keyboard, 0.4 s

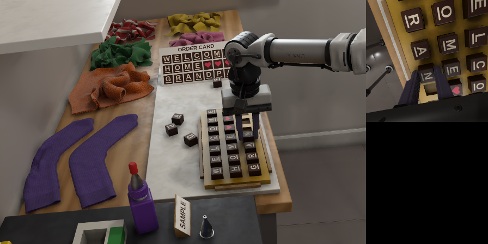R 82 630 902, 0 100 0, -100 0 1, 25. Camera 671, -7 54 84, 99 12 0

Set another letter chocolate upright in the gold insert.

> f1 z6
